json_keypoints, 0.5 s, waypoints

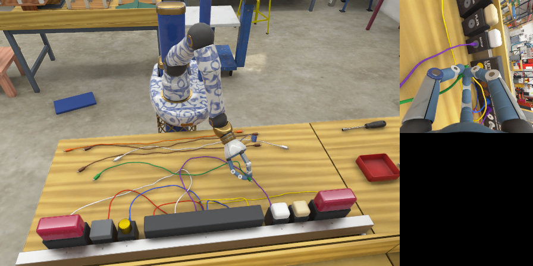R 582 247 95, 77 39 -51, 62 -64 45, 3, tips 0 -13 146, 1 1 140, -11 7 146. Base. Camera 1170 -39 962, -69 10 -72, 12 99 2
{"arm": {"points": [489.6, 200.7, 156.2, 574.8, 254.2, 89.8, 588.8, 239.7, 99.9], "thumb": [0.0, -12.5, 146.0], "index": [1.5, 1.1, 140.5], "middle": [-11.3, 7.2, 145.6]}, "base": [0.0, 0.0, 0.000]}

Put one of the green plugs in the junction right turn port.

{"arm": {"points": [543.7, 186.7, 149.0, 644.5, 207.1, 86.3, 651.4, 190.5, 95.1], "thumb": [0.0, -0.5, 140.0], "index": [-1.5, -1.9, 138.4], "middle": [-0.3, -6.8, 136.6]}}
